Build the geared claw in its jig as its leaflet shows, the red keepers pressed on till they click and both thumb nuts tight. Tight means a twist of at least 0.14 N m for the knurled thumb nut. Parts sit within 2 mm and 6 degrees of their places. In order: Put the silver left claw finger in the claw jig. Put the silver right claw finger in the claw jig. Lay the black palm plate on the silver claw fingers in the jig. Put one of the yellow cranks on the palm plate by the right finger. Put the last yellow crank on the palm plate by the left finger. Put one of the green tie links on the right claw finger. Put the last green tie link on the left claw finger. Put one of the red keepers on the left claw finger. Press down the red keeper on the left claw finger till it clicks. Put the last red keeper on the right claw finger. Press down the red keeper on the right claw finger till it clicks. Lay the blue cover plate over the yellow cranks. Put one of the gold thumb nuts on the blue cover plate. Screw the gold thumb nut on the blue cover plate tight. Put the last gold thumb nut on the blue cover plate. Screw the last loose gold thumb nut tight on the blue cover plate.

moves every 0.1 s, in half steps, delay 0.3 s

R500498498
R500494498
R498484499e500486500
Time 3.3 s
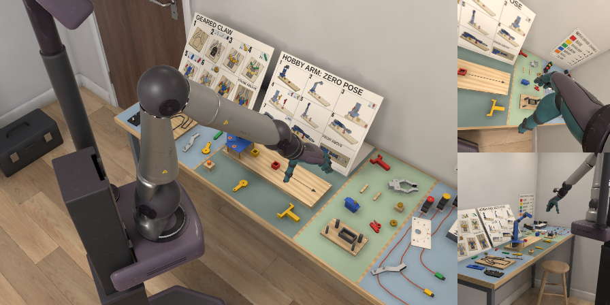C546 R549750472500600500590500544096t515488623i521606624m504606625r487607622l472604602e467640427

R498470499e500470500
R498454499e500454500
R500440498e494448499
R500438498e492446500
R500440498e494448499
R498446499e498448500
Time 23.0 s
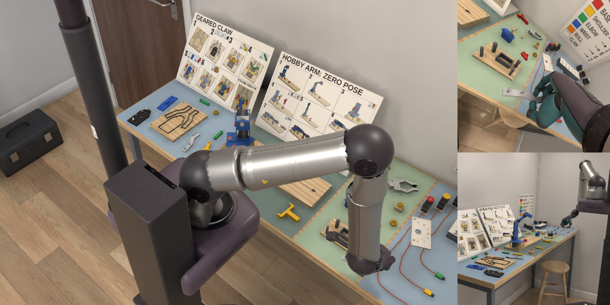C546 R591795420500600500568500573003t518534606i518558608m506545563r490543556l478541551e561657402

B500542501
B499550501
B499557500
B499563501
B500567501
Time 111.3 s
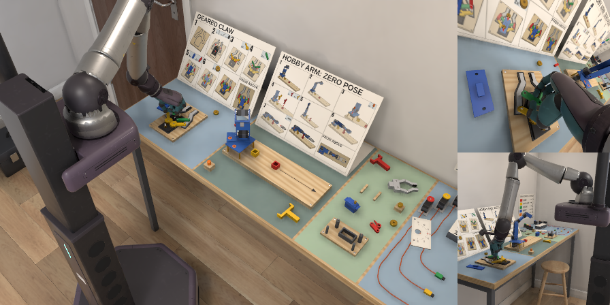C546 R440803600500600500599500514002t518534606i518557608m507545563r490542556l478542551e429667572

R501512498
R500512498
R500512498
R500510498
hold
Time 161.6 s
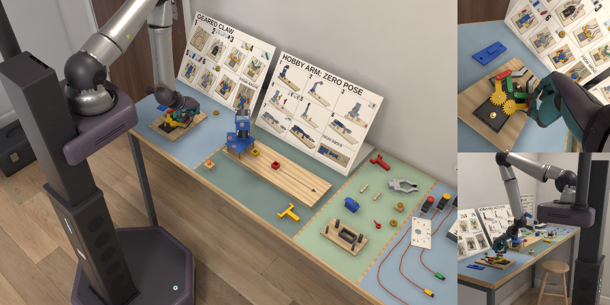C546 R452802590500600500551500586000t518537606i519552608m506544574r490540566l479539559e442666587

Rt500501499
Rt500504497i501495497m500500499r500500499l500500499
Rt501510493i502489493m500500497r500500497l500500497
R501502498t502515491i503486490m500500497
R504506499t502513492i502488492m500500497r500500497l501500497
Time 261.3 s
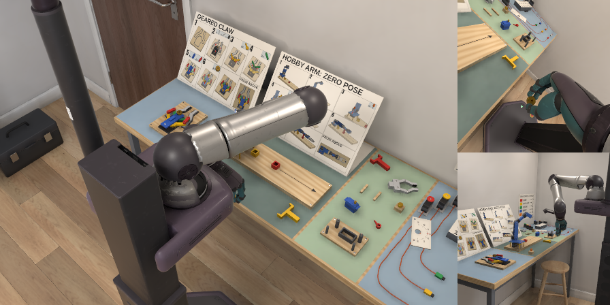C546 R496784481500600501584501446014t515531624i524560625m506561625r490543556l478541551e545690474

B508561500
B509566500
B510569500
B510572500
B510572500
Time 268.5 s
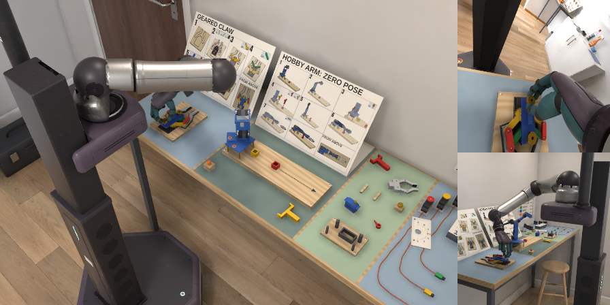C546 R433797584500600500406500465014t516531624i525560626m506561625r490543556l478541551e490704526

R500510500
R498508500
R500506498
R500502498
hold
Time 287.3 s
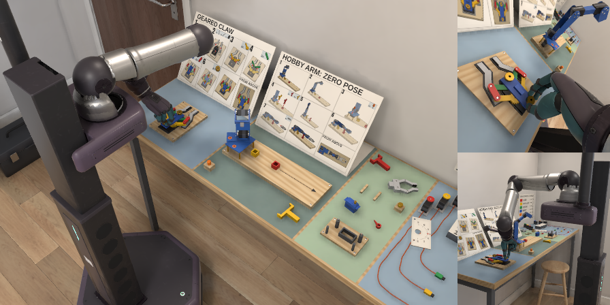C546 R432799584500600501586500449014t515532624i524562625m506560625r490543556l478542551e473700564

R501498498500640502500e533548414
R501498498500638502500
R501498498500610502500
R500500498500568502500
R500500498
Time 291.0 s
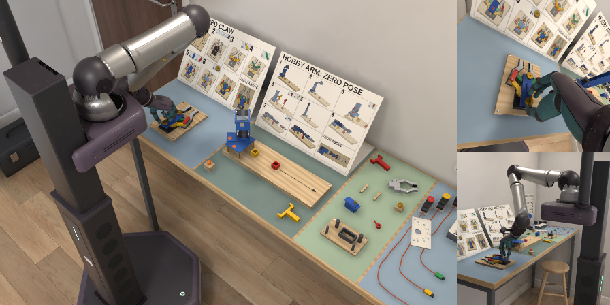C546 R432796585500600500584500555024t515527624i524566625m506566625r490540566l479540559e471682566

R501498494500362502500e540450407
R504498493500380500500e554480387
R507500494500400500500
R505500497500416502500
R503502497500422502500
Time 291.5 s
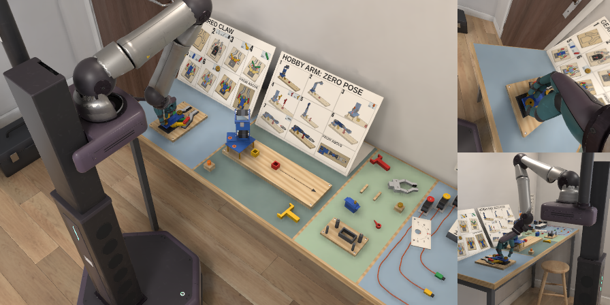C546 R431796585500600500492500600024t515527624i524566625m506566625r490540566l478539560e474665555

R506500501500426500500e569642301
R513498503501428498500
R510494506502428500500
R503496505500418502500
R499498502500396502500
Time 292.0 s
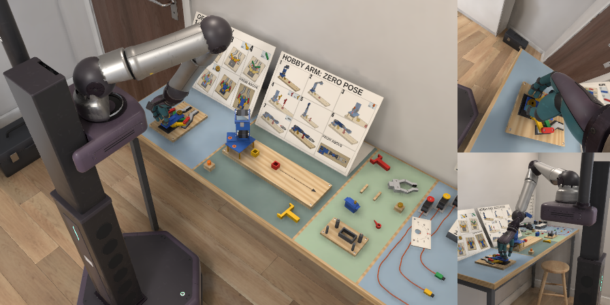C546 R431797583500600499431500572024t515527624i524566625m506566625r490540566l478539560e489676525

R498500500500372502500
R498498500500358502500e487538614
R498498500498354500500
R496498501498354499500e469502649
R498498500500352498500
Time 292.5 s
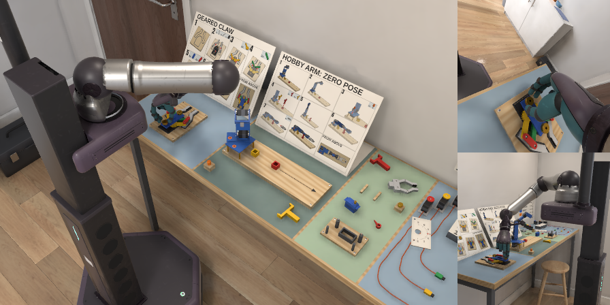C546 R432796584501600501401500513024t515527624i524566625m506566625r490540566l478539560e491698516

R498498500500352498500e452486638
R498500500498370499500
R498506500498414499500
R500510500
R501510498
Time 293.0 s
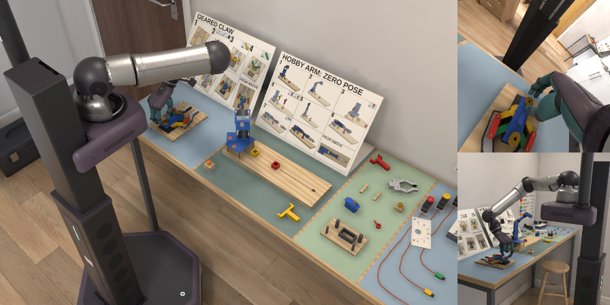C546 R432796584499600501443501418024t515527624i524566625m506566625r490540566l478539560e485699544

R500508498
R500504498
hold
hold
hold
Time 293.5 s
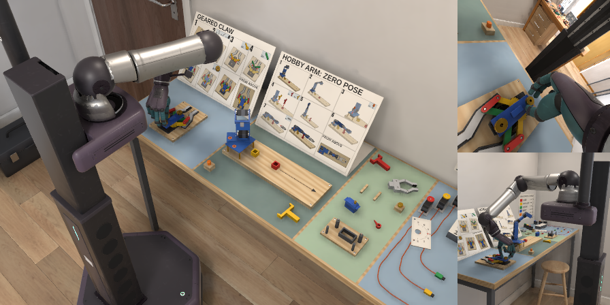C546 R432798584499600500477500403024t515527624i524566625m506566625r490540566l478539560e480698554

hold
Rt500505500i500496500m500495500
hold
Ri500495500m500495500
Rt500499500i500495500m500495500
Rt500503499i499499499m500499499
Rt500509498i499498499m500498499r500500498l501500498
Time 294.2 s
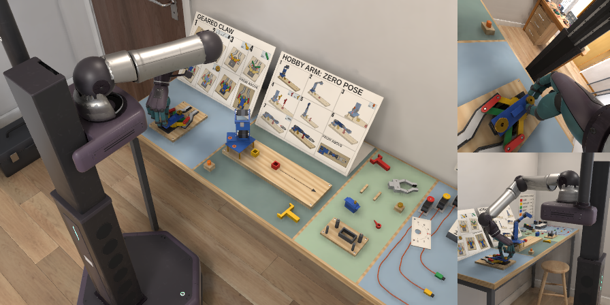C546 R432798585500600500477500403017t515530625i524563625m506562625r490540566l478539560e480698554

Rt501514496i499497498m500497497r500500497
Rt501512497m500496498l501501497
R499500496i499494499m500495498r500500497
Rr500500497l501500497
R499500496500516500500r500500497l500500498
R500500498500556500500t501511497r500500497l500500498e522516454
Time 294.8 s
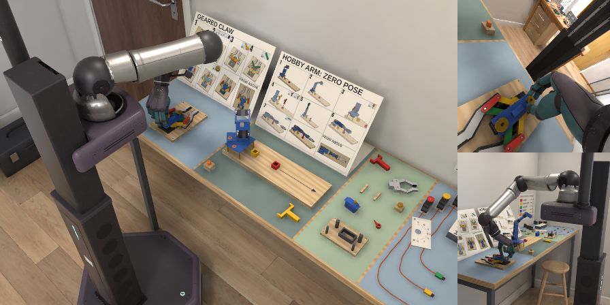C546 R432798585500600500477500403015t515532624i524562625m506561625r490540564l479539557e480698555

R501500498500598500500i499495498r500500497l500500498
R501500498502624500500e544526387
R501500496502632500500t502511497r500501497l500501498
R500500498500634500500
R500500498500634502500e527504368
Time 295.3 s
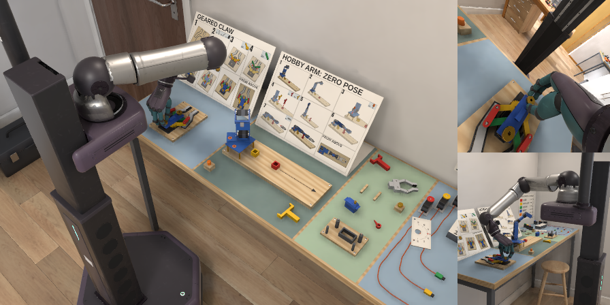C546 R432798584500600500444500417015t514531624i524561625m507561625r490540559l479540554e483700549

R500500498500634502500
R499500496502634501500t504511497r499501499l500501499e513478380
R499500496502632500500
R500502498502622500500e504426462
R499502496502602500500
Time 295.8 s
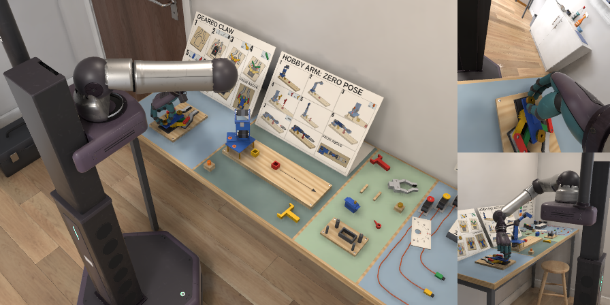C546 R432799584500600500400500500015t514532624i524561625m507561625r490541557l479541552e491701522

R495502497502582501500
R493500497500568502500e452346682
R496498499500566502500
R498498500500582500500e407410700
R500498500501602498500
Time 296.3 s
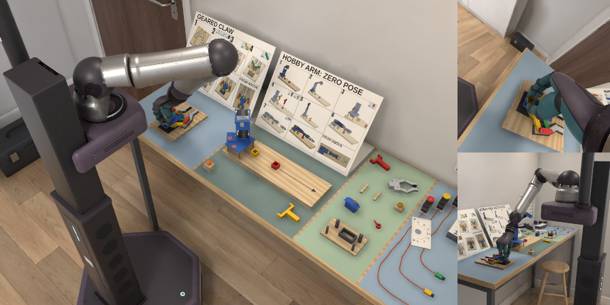C546 R432799584500600500430500572014t515532624i524561625m507561625r490542556l478542551e491684519

R502498500501618496500
R503500497499628496500
R503502495497632497500
R503502495497632497500
R499500494497632497500
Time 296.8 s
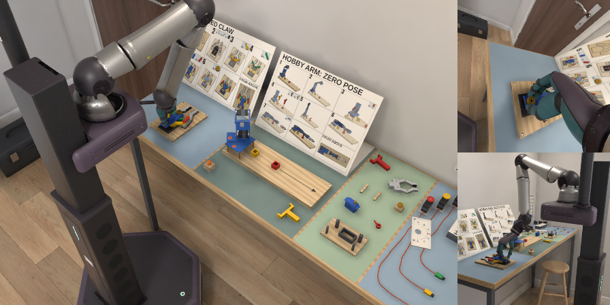C546 R431798585498600501492499600015t515531624i523560625m506561625r490542556l478542551e475667555

R499500496497632497500
R497500497497634497500e494578526
R497500497498634499500
R497500497498634499500
R498500499498634500500e512574489
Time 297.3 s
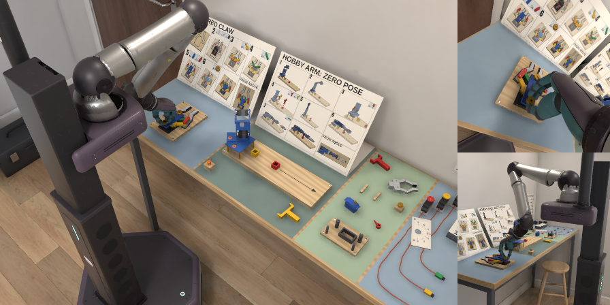C546 R432799585499600501578500562015t515531624i524561625m506560625r490542556l478542551e470679566

R498500499498634500500
R498500499498634500500
R498500499498634500500e520564464
R498500499500630500500
R500498498500598500500
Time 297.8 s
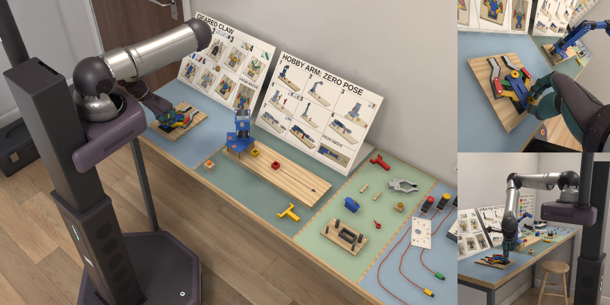C546 R432799584500600501595500469015t515531624i524561625m506560625r490542556l478542551e471695566

R500498498500554500500
hold
hold
hold
Rt502507498i500497499m500498499r500501500
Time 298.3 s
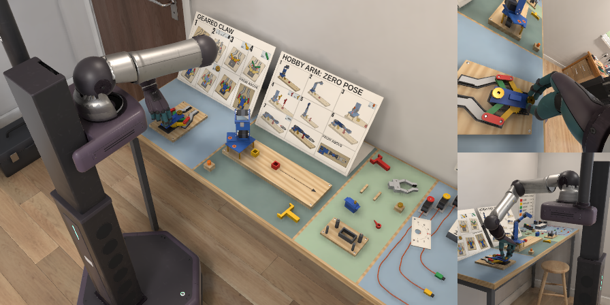C546 R432799584500600500550500413015t515531624i524561625m507560625r490542556l478542551e475705560

Rt500501500i500499500m500499500r500501500
Rt500498500i500502500m500502500r500499500
Rt500496500i500504500m500504500r500499500
R500500498
Ri500502500
Rm500502500r500499502l500499501
R500496498i500501500r500499506l501498505
R500492498r500499505l500499504
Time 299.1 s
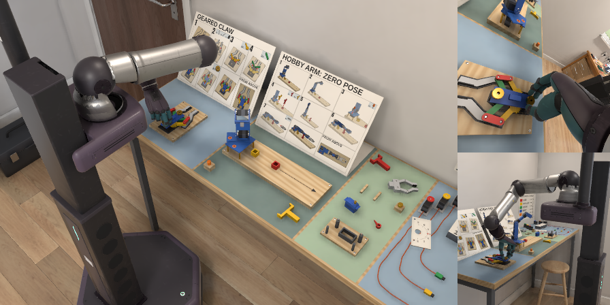C546 R432799584500600500550500413022t515528624i524565625m507564625r490541556l478542551e475705560

R500486498l500499503
R500486498500484500500r500500502l501498503
R501488498500440500500r500500502l501499503e492474518
R501494496500396500500r500500502e484462530
R499496496500366500500r500500502
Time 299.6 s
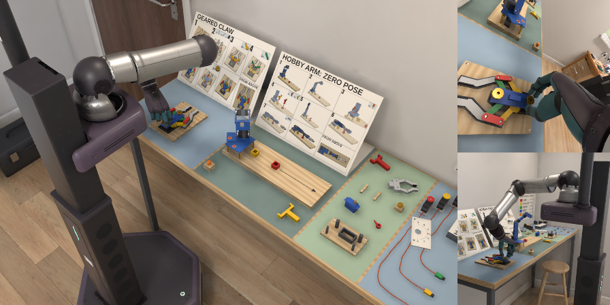C546 R432798585500600500550500413024t515527624i524566625m507566625r490540561l478540555e475705560

R499498496500358500500r500500502l500500502
R500498498500356500500r500500502e483428524
R500498498500358500500
R499498496502358500500
R499496496502358500500e496416493
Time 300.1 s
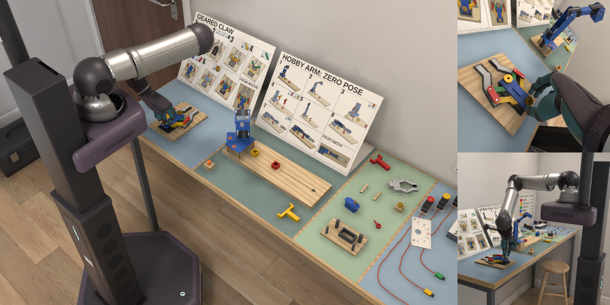C546 R432797584500600500594500466024t515527624i524566625m507566625r490540565l479539559e472696565

R499496496502356500500
R499498496500356500500e508418465
R499498496500358500500
R499498496500358500500
R501498498502360501500e529440423
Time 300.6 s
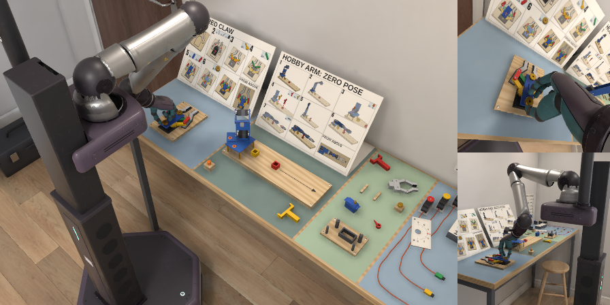C546 R432796585500600500576500565024t515527624i524566625m507566625r490540566l479539560e470679566

R503500495500368502500e552468389
R504500493500390500500
R507500494500414500500e562518379
R503500497500428502500e568554359
R502502500500434502500e577610312
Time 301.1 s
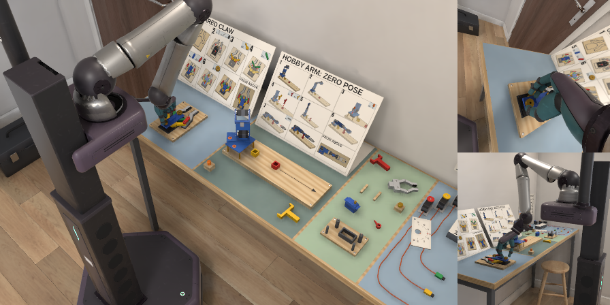C546 R431796585499600500481500598024t515527624i524566625m507566625r490540566l479539560e475664554

R507500503502430500500
R509496504502424500500e542672326
R509494504502418500500
R502496501500402500500
R499498502498384500500
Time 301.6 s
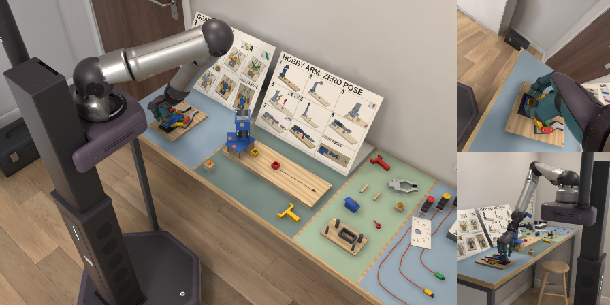C546 R431797583500600499429500571024t515527624i524566625m507566625r490540566l479539560e490678523

R496498501499366502500e492550596
R496498501499358502500
R496498499498356500500
R496498501500356498500e466496647
R496498501500356498500
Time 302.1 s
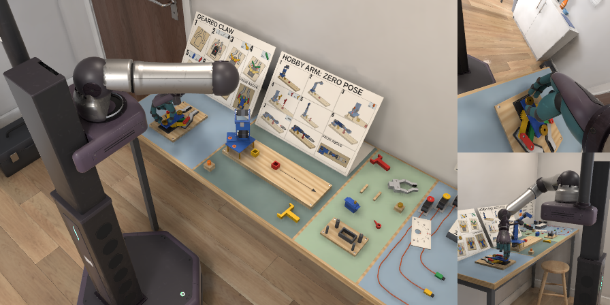C546 R433796584501600501400501503024t515527624i524566625m507566625r490540566l479539560e491700518

R498500500498356499500e451482635
R498502499498386499500
R498506499498432499500
R498510499500472498500
R501510498
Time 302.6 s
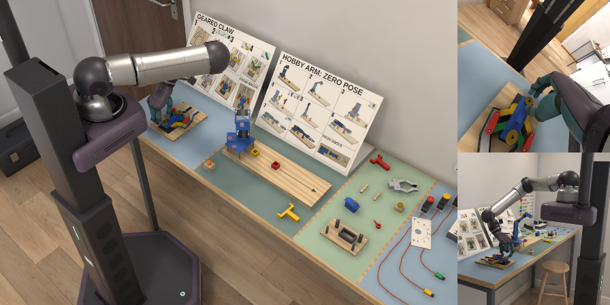C546 R432796584499600501449501414024t515527624i524566625m507566625r490540566l479539560e484700546

R500508498
hold
hold
hold
Rt500505500i500496500m500496500
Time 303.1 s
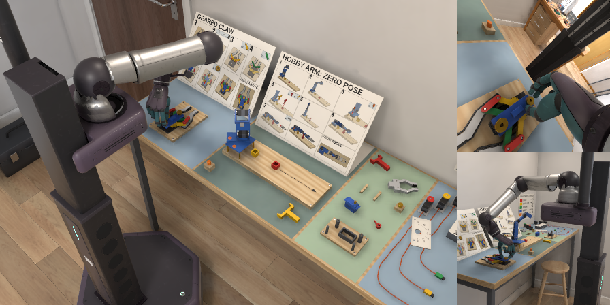C546 R432798584500600500477500403024t515527624i524566625m507566625r490540566l479539560e480699554

hold
R501498498i500496500m500496500
Rt500499500i500496500m500496500
Rt500501500i499500500m500501500
Rt500506498i499499499m500499499l500500499
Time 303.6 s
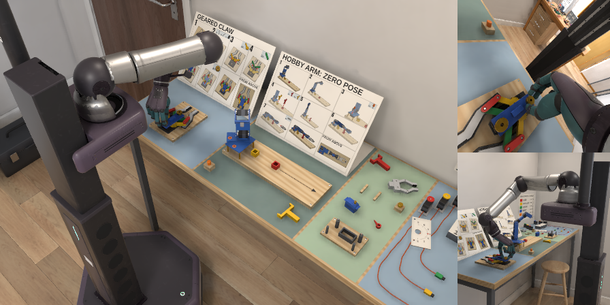C546 R432798584500600500477500403018t515530624i524563625m507563625r490540566l479539560e480699554

Rt501511497i499498499m500498499r500500497l501501498
R500500498t501513496i499496498m499495498l501500497
Rt501511497i499495499r500500497l501501497
R500502498r500500497
R500502498500510500500r500500497l501500498
R500502498500550500500r500500497l500500498e519516459
R500500498500594500500r500500497l500500498
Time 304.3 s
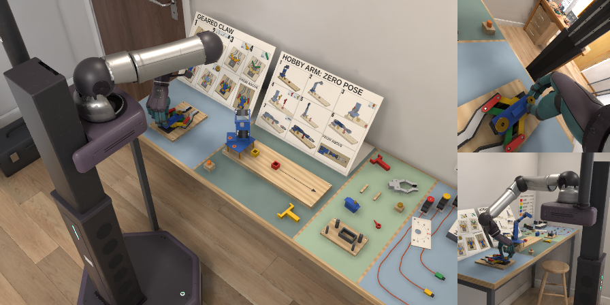C546 R432798585500600500477500403015t515532624i523562625m506562625r490540563l479539557e480699554

R501500496500626502500e544526387
R501500496500636502500r500501497l500501498
R499500496500638502500e537516360
R500500498500638500500
R500500498500640500500t503510498r500501499l500501499e520498364
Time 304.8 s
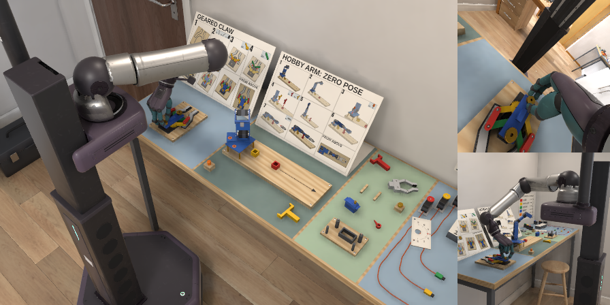C546 R432799585500600500439500421015t514532624i523562625m506562624r490540559l479540554e484701544

R500500498502638500500
R500500498502632501500
R500502498502624501500t501509497r499501499l500501499
R497502497502606501500
R493502497500586502500
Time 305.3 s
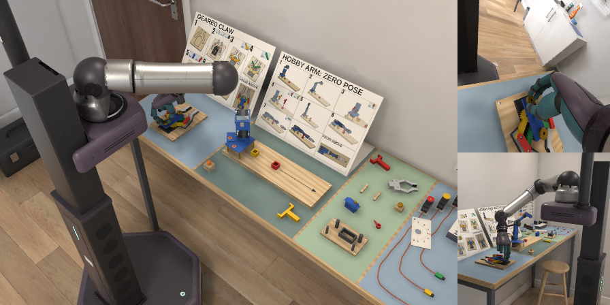C546 R432799584501600500401501510015t515532624i523562625m506562624r490541557l478541552e491701517

R493500497500570502500e448340693
R498498499500562502500e426370702
R500498500502570500500e415412684
R500498500501590498500t504511497r500501500e400452681
R502500501501612496500e409488657
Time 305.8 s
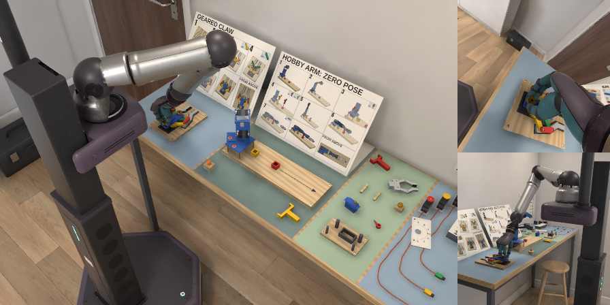C546 R432799584499600499434500575015t513531624i523561625m505561624r490542556l478542551e489676528

R504500501499628496500
R504500499499634496500
R503502495499638496500
R503502495497638497500
R501500496497638497500
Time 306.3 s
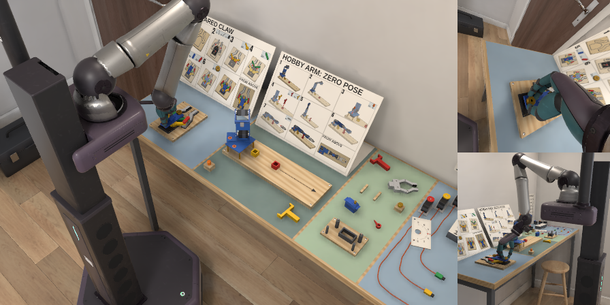C546 R432799585498600501497499600015t513531624i523561625m506561624r490543556l478542551e470666561

R499500496498638499500e493566524
R499500496498640499500t504511498m500498500
R499500496498640499500
R500500498498640499500e515562492
R498500499500638500500
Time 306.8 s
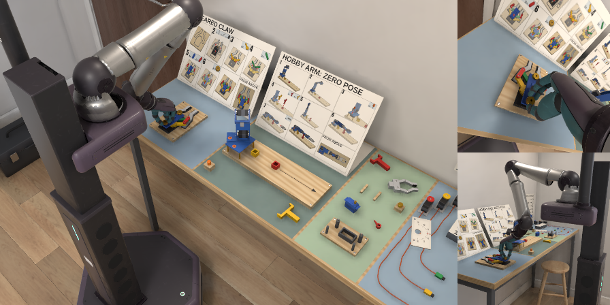C546 R432799585499600501583500556015t514531624i523561625m506560624r490543556l478542551e466679571

R500500498500638500500e526562471
R500500498500638500500
R500500498498640500500
R500500498499640502500e540550441
R500500498500640502500
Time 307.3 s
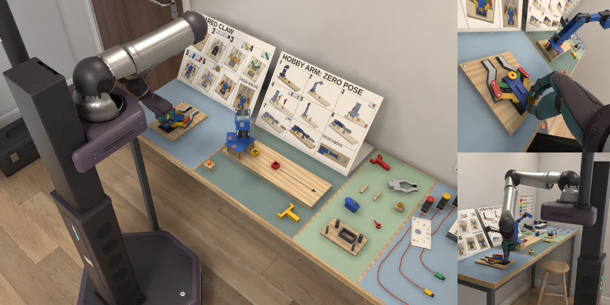C546 R432799584500600501591500458015t515531624i523561625m506561625r490543556l478542551e469692569

R501500498500638502500e546546417
R500500498500638502500
R500500498500628502500
R501500498500590500500
R500500498500548500500
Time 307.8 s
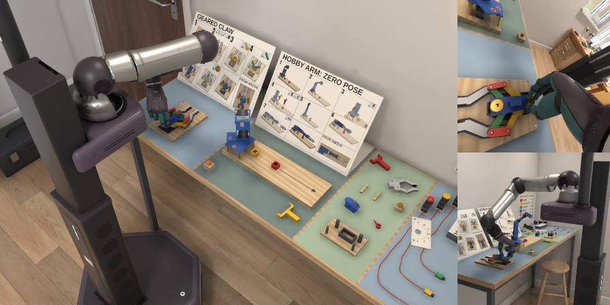C546 R432799585500600501512501401015t515531624i523562625m506561625r490543556l478542551e477702558

R500500498
Rt502510497
R500500498500500502500
Rt501507498i500497499m501499499
hold
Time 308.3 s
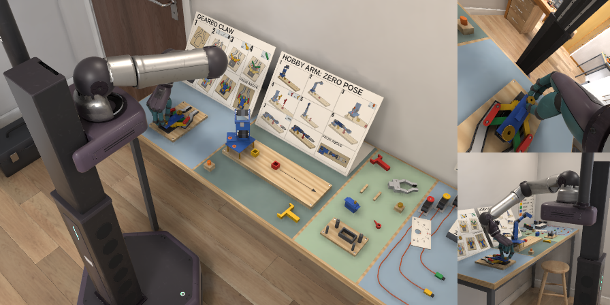C546 R432799585501600500454500411015t515532624i523562625m506561625r490543556l478542551e483706546

Rt501505499i500498499m500499499
Rt500501500i499499500m499499500
Rt500499500i499501500m499501500
Rt500497500i499503500m500503500
Rt501497500i500503500
Rm500503500
Rt501497500
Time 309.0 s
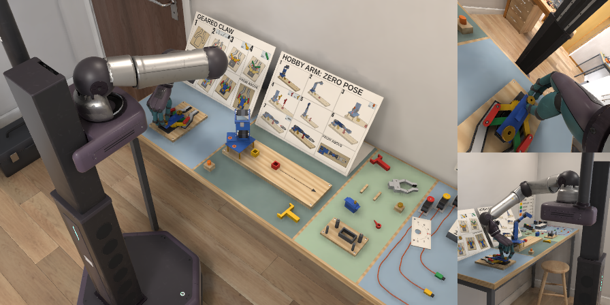C546 R432799585500600500454500411017t514530624i523563625m505562625r490543556l478542551e483706545

hold
Rt501497500
R501496498t501496500
R501494498t501496501
R501488498
R500486498500488500500
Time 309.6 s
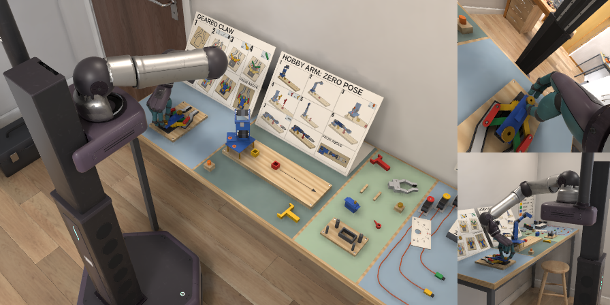C546 R432799584500600500454500411021t515529624i523565625m505565625r490543556l478542551e483706545

R500488498500446500500e485484540
R498492499500400500500e468480573
R496496499500366498500t500501500r500499502l500500503e457472590
R498496499500354498500r500498506l500499504
R500498498500352498500i500501500m501501501r500499504l501497506
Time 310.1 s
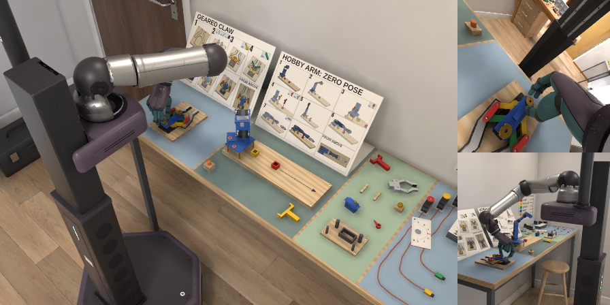C546 R432797584499600500468500405025t515526625i523565625m505566625r490543556l478542551e483705547

R500498498500352498500r500497504l501498503
R500498498500352500500r500498504l500500502e463448554
R500498498500352500500l500500502
R499498496500352500500
R499498496501352498500r500501502e477434524
